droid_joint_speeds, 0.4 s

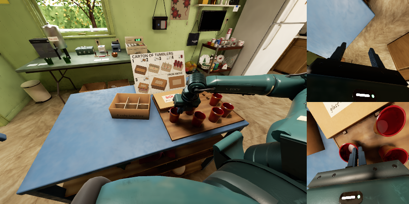R joints 111 82 -118 129 -106 73 73, 385 -341 81, 27 -4 -96, -40 -91 -7, 5. L joints 103 72 -88 114 -91 90 -123, 445 328 198, 27 0 -96, -24 97 -7, 68. Torso joints 336. Base. Head -27 40. Camera 105 -38 473, 68 -35 -65, -45 -89 0

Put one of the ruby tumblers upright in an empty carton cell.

[0.18, 0.03, 0.23, 0.01, 0.29, 0.30, -0.09, 1.00, 0.00, 0.00, 0.00, 0.00, 0.00, 0.00, 0.00, 0.38, 0.000, 0.000, 0.000, 0.000, 0.00, 0.00]
